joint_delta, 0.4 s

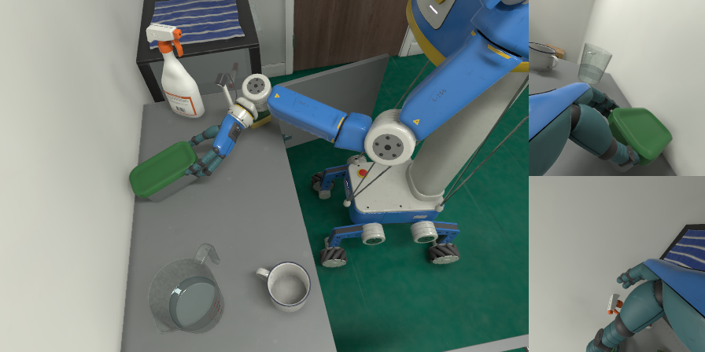R joints 15 34 14 141 -126 72 -70, 506 -172 1221, 41 91 -3, 87 -40 -30, 96, tips 15 -12 123, 21 106 124, 4 106 125. L joints 24 9 -26 80 -51 -82 155, 681 228 879, 90 14 -41, 16 -99 0, 66, tips 14 -7 126, 21 -94 127, 4 -83 125. Torso joints 640. Base. Camera 474 680 1452, 5 -56 -83, -100 1 -6

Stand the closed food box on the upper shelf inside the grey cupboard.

R500500500500500500500500 L502501505519502491482484t503477497i499520499m500502500 B500500500
